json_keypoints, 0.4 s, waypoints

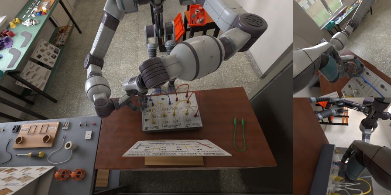R 667 -127 87, 28 83 -48, -90 40 18, 0, tips 24 42 133, 28 67 135, 8 56 78. L 685 -153 229, 1 -1 -100, 34 94 -1, 0, tips 24 -50 134, 28 -65 136, 9 -56 79. Base. Camera 1030 -27 799, -49 -12 -86, 3 99 -16
{"right": {"points": [633.7, -227.3, 144.2, 675.7, -131.3, 84.9, 657.8, -123.3, 88.5], "thumb": [24.3, 42.4, 132.7], "index": [27.7, 67.0, 134.8], "middle": [8.5, 56.1, 78.3]}, "left": {"points": [684.4, -152.2, 349.2, 688.5, -143.7, 229.1, 681.7, -162.5, 229.3], "thumb": [23.9, -50.3, 134.1], "index": [27.7, -65.0, 136.1], "middle": [8.9, -56.1, 78.7]}, "base": [0.0, 0.0, 0.000]}

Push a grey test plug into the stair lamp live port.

{"right": {"points": [633.4, -227.4, 146.8, 675.6, -131.6, 87.2, 657.4, -123.4, 91.0], "thumb": [28.2, 59.3, 123.9], "index": [30.8, 53.7, 127.5], "middle": [8.5, 56.2, 78.2]}, "left": {"points": [684.3, -152.0, 349.3, 688.4, -143.6, 229.3, 681.6, -162.4, 229.4], "thumb": [26.8, -67.2, 123.2], "index": [31.6, -49.0, 125.2], "middle": [8.9, -56.2, 78.7]}}
